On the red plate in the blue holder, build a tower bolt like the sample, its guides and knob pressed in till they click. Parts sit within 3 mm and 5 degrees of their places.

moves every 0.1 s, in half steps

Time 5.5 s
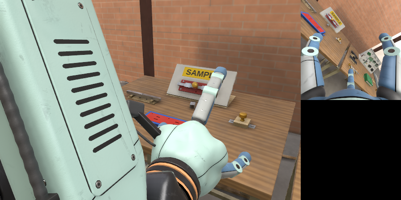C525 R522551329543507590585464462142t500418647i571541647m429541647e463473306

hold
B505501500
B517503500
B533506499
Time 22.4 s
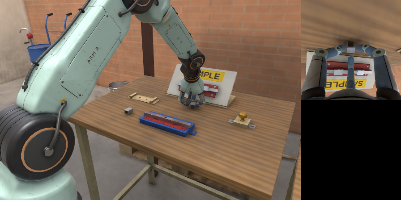C525 R543611471513589543430477568031t500476646i520512646m480512646e488500393

R500506500t500504501i497498501
Rt500503501i497498501m503498501
Rt500501500i499499500m502499500
Rt500505498i494496497m507496497
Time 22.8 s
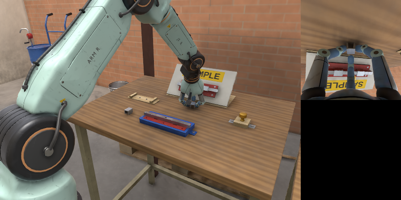C525 R543611471513589543430477568025t500479647i518510647m483510647e489501394

Rt500508496i490494495m510494495
Rt500509496i489493495m510494495
hold
R500496500t500505499i495495498m503498499
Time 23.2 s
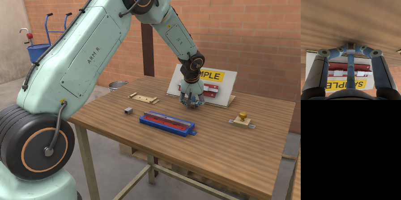C525 R543611471513589543430477568018t500481646i515510646m488507644e489501394

R500482500t500505498
R500464500
R498456499500504500500i495494497
R498456496500510500500
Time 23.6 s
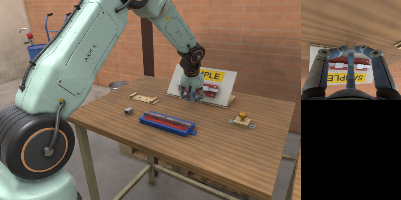C525 R543605471513589543431477569018t500481646i516510646m489507645e487498392

R494458491500518500500
R489464484500528500500
R485474476500538500500
R484482473498542499500
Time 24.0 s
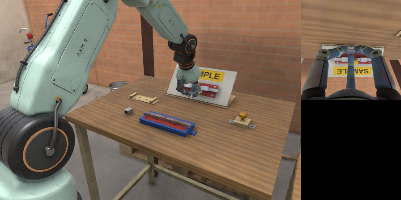C525 R540596466524589539449477583018t500481646i516510646m489507645e481491388

R483490475498542499500
R485494476500542500500t500507497i493493496m505497497
R486496474499542502500t500506498i495493497m504498498
R484498473499544502500i494493496m505497497
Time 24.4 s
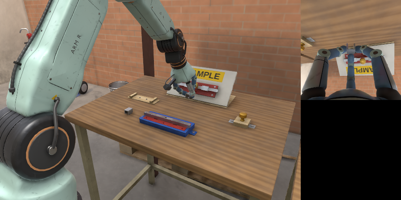C525 R538595461533589531474477594018t500481646i516510646m489507645e475487386

R481500471499548502500t500508497i492492495m505497496
R482500469500550500500t500507497i493493496m504497497
R481500467500554500500t500508497m505497497
R479500465500556500500t500507497m504497497
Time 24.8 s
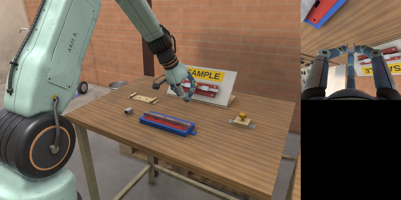C525 R533595453543589514515477596018t500481646i516509646m489507644e471485385

R478500464498558499500t500508497m505496497
R477500462498562499500i492492496m506496497
R476500459500568500500
R474502455499572502500
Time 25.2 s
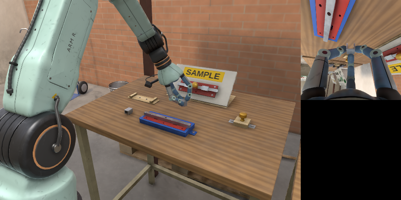C525 R528595443545589493558477578018t500481646i516509646m489506644e469485387

R470504450499572502500
R469506447500564500500
R472516451500544500500t500507497i494493496m504497497
R477524457499524502500
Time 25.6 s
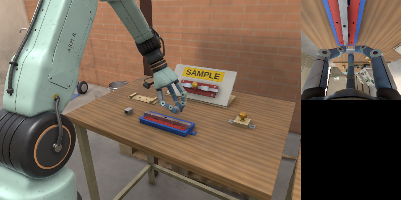C525 R523597433539589476583477550018t500481646i516509646m489506644e468486388

R487522475t500505498i496494497m502498498
R495516492i497495498m501498499
R498508499i496494498m502498499
Rm502498498
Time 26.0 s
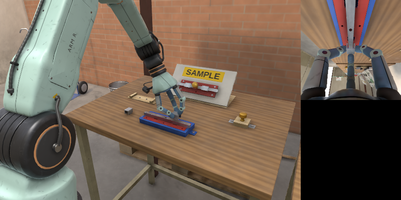C525 R521600430538589474585477547018t500481646i517509646m489506644e469486388

R500500500t500506497i495494497
Rt500506498
hold
hold
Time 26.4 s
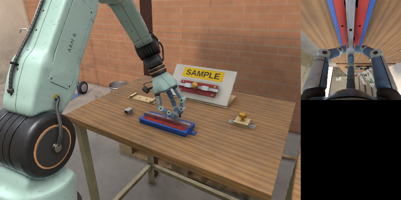C525 R521600430538589474585478547018t500480647i516509646m489506644e469486388

R499506502496500495500
R498510503494500491500
R498514503497500493500
R499516502499500497500
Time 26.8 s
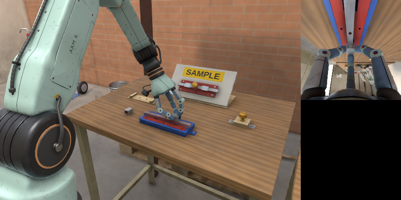C525 R521602430541587472584475548018t500480647i516509646m489506644e469488390

R500518500
R500516500
R500512500
R500510500
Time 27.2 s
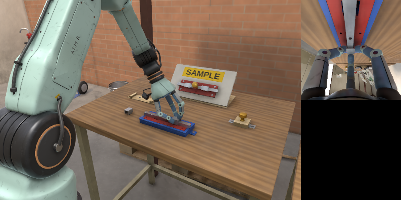C525 R521606430542586472584475548018t500480647i516509646m489506644e469489392

R500508500
R500506500
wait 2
Rt500507497i494493497m503497499
Ri496494497m502498499
Ri494493497m503497499
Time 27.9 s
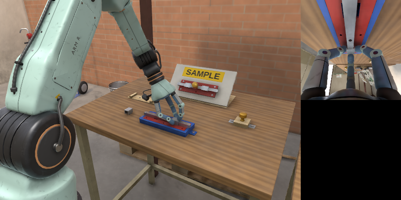C525 R521607430542587472584475548018t500481646i516509646m489506644e470490393

Rt500508496i493492496m504496497
R500502500t500507497m504497498
R499508502t500511495i488489493m510493494
R498516503t500514494i485487491m513492492
R496520502t500515493i484486490m516490490
R495524504t500517492i479487487m518490489
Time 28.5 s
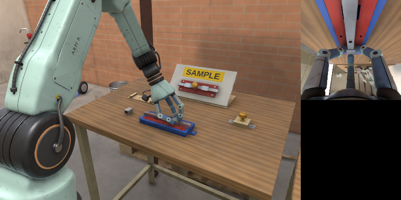C525 R520607430542586472584475548017t500482646i515510646m488507644e470490393

R498524503t500517491i479486486m519489488
R498522503
R501512503
R503502502
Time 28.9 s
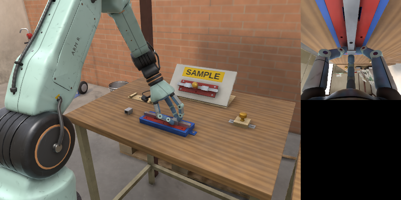C525 R520608430543586472584474548017t500484645i513512645m487508644e469491394

R504496500
R502492501
R502492501
R500492500t500518491i478487486m517490489
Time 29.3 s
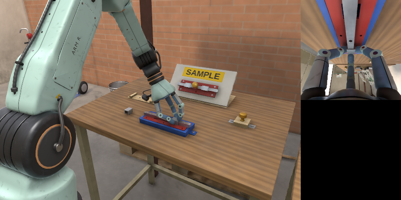C525 R521607430542586472584475548016t500482646i515510646m489506644e469490393

hold
hold
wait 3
R500502500t500509496i489493494m509495495
R500504500t500499500i500499500m500500501
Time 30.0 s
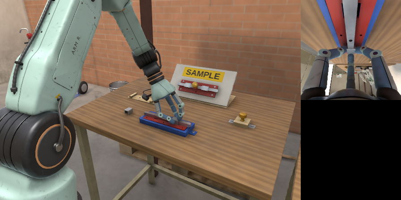C525 R521607430542586472584475548016t500482646i514511646m489506644e470490393

Rt500498500i502501500m498501500
Rt500496500i504502500m496502500
R500498500t500492500i507503500m489506501
R500494500t500492500i508503500m489506501
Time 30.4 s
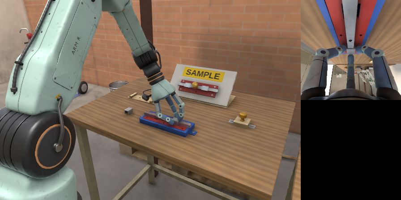C525 R521607430542587472584475548023t500478646i517512646m487507644e470490393

R500480500t500495500i506501500m492505501
R496464502500498500500t500499500m495503501
R481452511500492500500
R463448521500480500500i501500501
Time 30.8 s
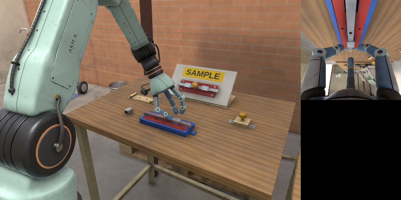C525 R519600431542587473583475550039t500472646i524514646m477513646e467486389

R446464532500458500500
R436482537501440503500
R435494539501430503500
R435500539501428503500
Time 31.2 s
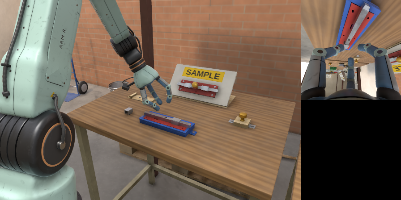C525 R508594439548587490561475575040t500472646i525514647m476514646e459480382

R435502539501428503500
R436500540501426503500
R436500540500426504500
R436502540500426504500
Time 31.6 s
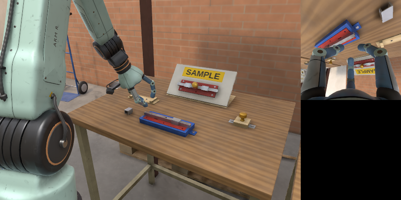C525 R491595449543588519505477597040t500472646i525514647m476514646e455477377

R438506541499428502500
R435510542499432502500
R439514540500450504500
R451514533501470503500
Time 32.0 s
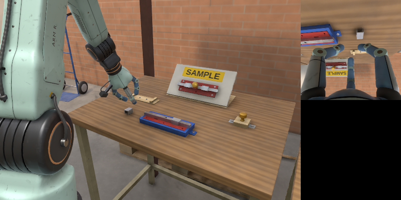C525 R477596458529589536459478588040t500472646i525514647m476514646e454477377

R469510523499486502500
R484506511
hold
hold
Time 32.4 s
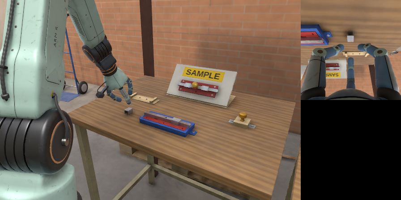C525 R472598462526589537454478586040t500472646i525514647m476514646e453478380

hold
hold
hold
R504514505t500501500i497498499m502499500
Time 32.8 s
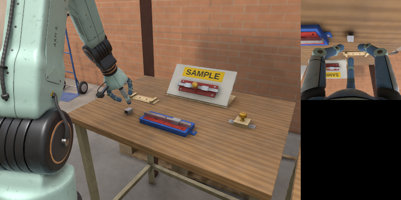C525 R472598462526589537454478586040t500472646i524514647m476514646e453478379

R508530510500498500500t500505499i492496497m506497498
R508544510t500501500i497499499m501499500
R506552506503498499500t500504499i495497499m505497499
R503542502t500500501i500500501m500500501
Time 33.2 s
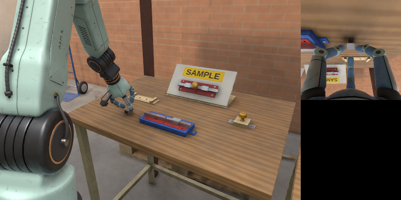C525 R474608463525589538453477585030t500476646i519511645m480511645e455482387

R502526501t500504499i496497499m505498499
R500512500500500500500t500503501i498499501m502499501
R500504500t500504501m502499501
R500502500t500503501i498499501m502499501
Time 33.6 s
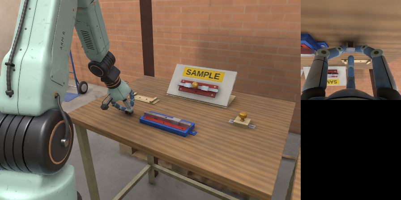C525 R474611463525589538453477585025t500479647i517510646m482510646e455484389

Rt500501499i498499499m502499499
Rt500502498i496497498m504497498
hold
Rt500505498i495496498m505497498
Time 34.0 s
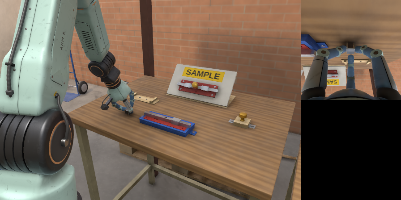C525 R474611463525589538453477585021t500479646i515510646m486508645e455484389

hold
R500496500t500505499
R500480500i497495498
R500462500500502500500i496494498
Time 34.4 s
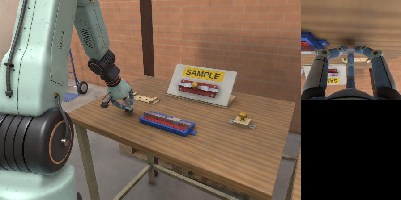C525 R474609464525589538453477585018t500480646i515511646m489506644e455483388

R504446498500514500500
R509440494500528500500t500505498
R519452486499548502500i495494497m501499500
R529466476499566502500t500506497i495493496m502499499
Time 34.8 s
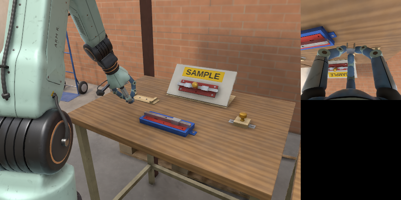C525 R476597462533589532472477593017t500480646i515510646m489506644e453479381

R539482473500576500500t500507497i494492496m503499499
R543492470498578499500t500508497i493492496m503498498
R544498471498576499500i492491495m503498498
R544498471500576500500
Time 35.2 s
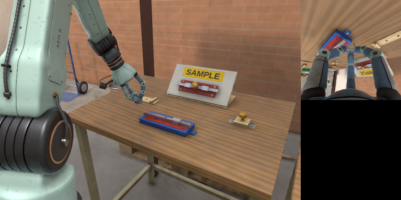C525 R487595454545589506534477591014t500481646i514510646m492504642e454481385

R545500470500576500500m501500500
R545502470498576499500i493490495
R548504469498572499500
R548506469500562500500
